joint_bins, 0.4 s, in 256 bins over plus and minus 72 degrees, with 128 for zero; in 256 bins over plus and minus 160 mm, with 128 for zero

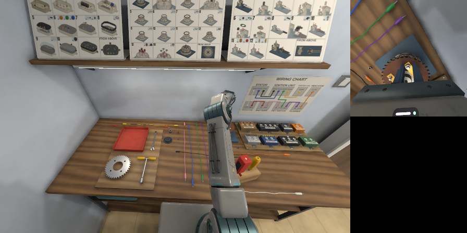R joints -2 67 -39 54 38 70 90, 725 -164 98, 0 0 -100, 86 -51 0, 20. Torso joints 592. Base. Head 2 41. Camera 8 153 761, 75 3 -66, 4 -100 0

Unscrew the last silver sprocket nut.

128 127 129 128 127 128 107 0 127 128 128 128 128 128
